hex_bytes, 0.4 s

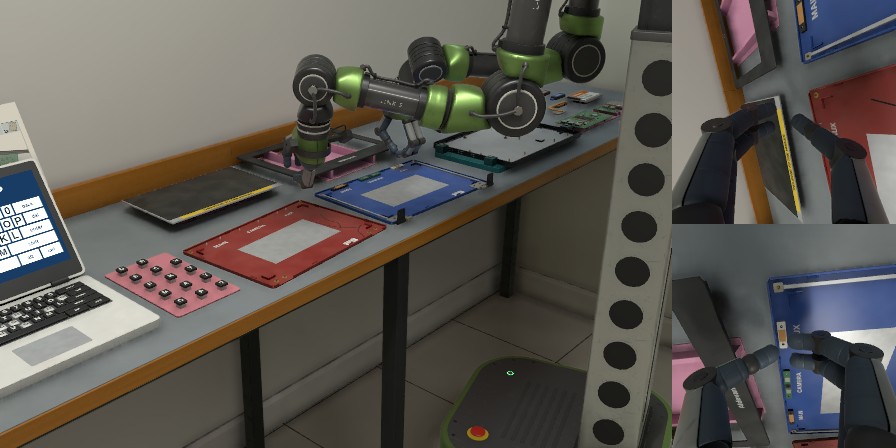R 136 571 1734, -1 100 1, 70 1 -72, 8, tips 0 -13 130, 12 12 130, -12 12 130. L -82 522 1501, -27 66 70, 26 75 -61, 17, tips 0 17 145, 12 -17 146, -12 -17 146. Base. Camera 605, 0 39 92, 100 1 0

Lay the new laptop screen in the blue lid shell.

800800800800800800EF080080080080080080080080080046C80484F7FF58A5F0E0C800810805800807804800807804800800800
